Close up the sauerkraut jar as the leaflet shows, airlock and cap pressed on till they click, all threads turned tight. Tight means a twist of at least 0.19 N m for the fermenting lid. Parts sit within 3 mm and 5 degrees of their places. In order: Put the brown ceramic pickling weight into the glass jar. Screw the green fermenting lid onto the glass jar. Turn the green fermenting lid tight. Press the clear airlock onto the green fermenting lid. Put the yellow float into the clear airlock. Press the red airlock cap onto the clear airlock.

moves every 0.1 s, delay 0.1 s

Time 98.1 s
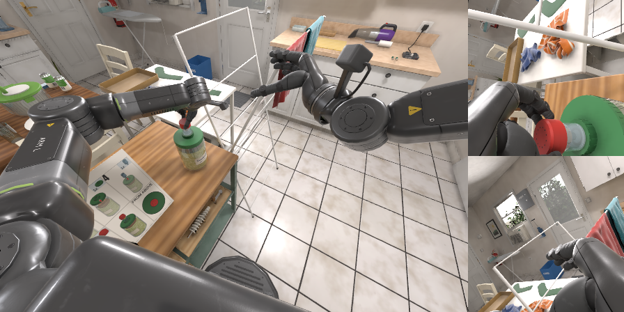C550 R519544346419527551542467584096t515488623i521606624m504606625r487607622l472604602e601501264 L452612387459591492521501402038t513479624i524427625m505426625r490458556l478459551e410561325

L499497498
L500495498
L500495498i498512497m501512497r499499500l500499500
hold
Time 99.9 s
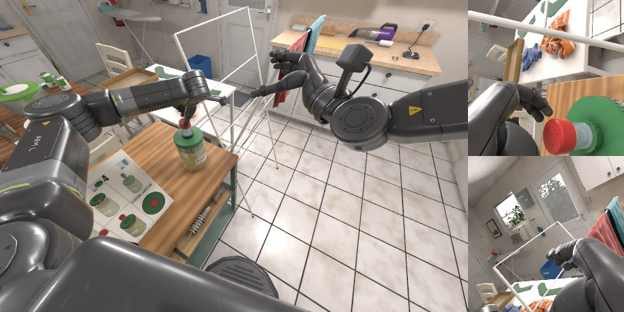C550 R519544346419527551542467585096t515488623i521606624m504606625r487607622l472604602e601500263 L452606386459591491521500402054t515488624i524419625m507419625r490459561l479460554e410558324

L529478472r500500502l500500502
L531481470
L526484474t500499500r500500502l500500502e514490507
L518489482r500500502e512487506
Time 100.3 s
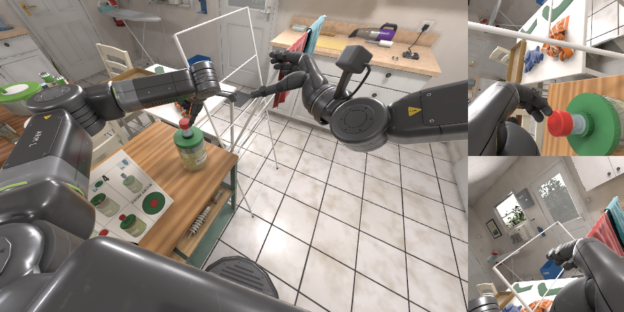C550 R519544346419527551542467585096t515488623i521606624m504606625r487607622l472604602e601501264 L462598377459591492521501402055t515488624i524419625m507419625r490459563l478461557e414556326

L511493488l500500502e508488503
L505496493
L502497497r500501501l501500501
hold
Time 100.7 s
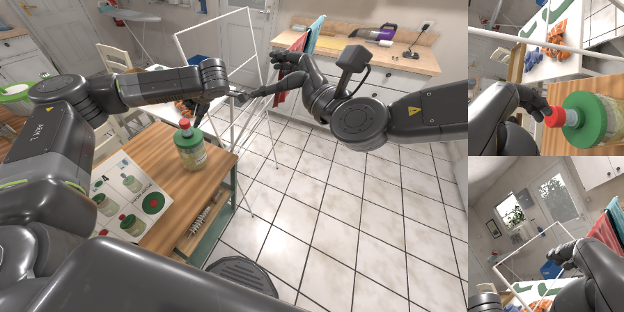C550 R519544346419527551542467585096t515488623i521606624m504606625r487607622l472604602e601501264 L467595372459591492521501402054t515488624i524419625m507419625r490459565l478461559e416551327

hold
hold
hold
hold
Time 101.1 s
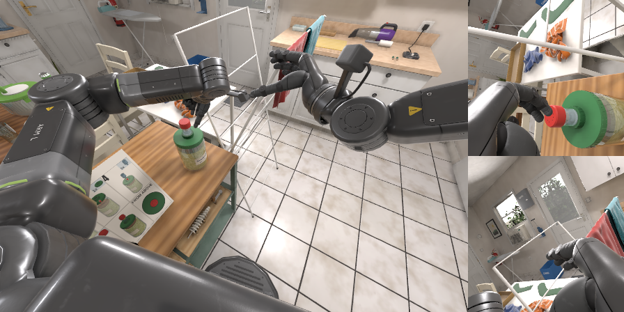C550 R519544346419527551542467585096t515488623i521606624m504606625r487607622l472604602e601501263 L467594372459591491521500402054t515488624i524419625m507419625r490460566l479461560e417551328

hold
hold
hold
hold
